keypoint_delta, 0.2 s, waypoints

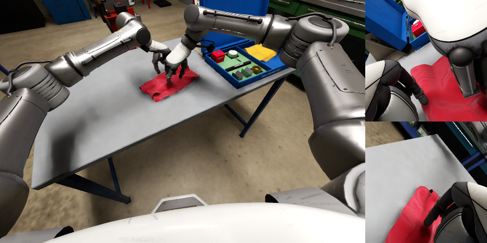R -33 404 539, -10 99 14, -79 0 -61, 28, tips 14 20 134, 16 81 135, 7 47 80, -11 43 71. L -92 404 616, 0 100 0, -79 0 -61, 28, tips 14 -20 134, 16 -82 135, 7 -47 80, -11 -43 71. Base. Head -8 54. Camera 1270, 0 81 59, 100 0 0

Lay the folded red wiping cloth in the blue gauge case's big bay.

R495517501495500498502499504t500500500m500500499r500500500 L495517500496500497502500503t500500500i500500500m500500500r500500500 B500500500 E499499
